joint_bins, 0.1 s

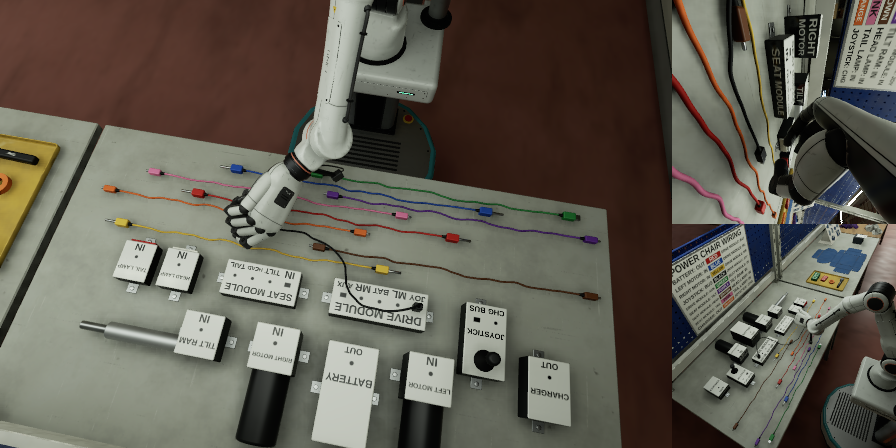R joints 7 25 122 -133 46 72, 640 -236 900, 4 -79 -61, 100 3 2, 13, tips 25 42 155, 25 92 156, 9 62 106, -14 57 94, -31 56 84. Torso joints 505. Base. Camera 968 47 1790, -37 -6 -93, -18 98 1

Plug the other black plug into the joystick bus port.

129 130 129 123 129 132 24 128 128 128 128 128 128 128 128 128 128 128 128 128 128 128 128 128 128 128
